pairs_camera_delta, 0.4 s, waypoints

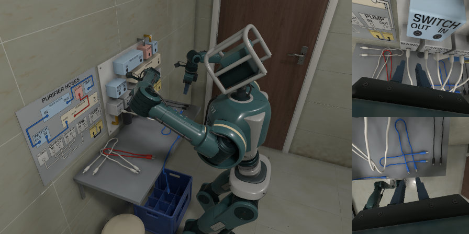R 58 -152 1505, -17 79 59, 22 -55 81, 28. L -214 -75 1295, -52 52 68, 47 -49 73, 28. Base. Camera 1763, 1 -83 -56

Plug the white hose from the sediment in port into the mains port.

R: position x=+0 y=+0 z=+0 | L: position x=-49 y=+42 z=+46 rotation rx=+1.6 ry=-6.7 rz=-0.7 | base forward=+0 left=+0 turn_left=+0.0
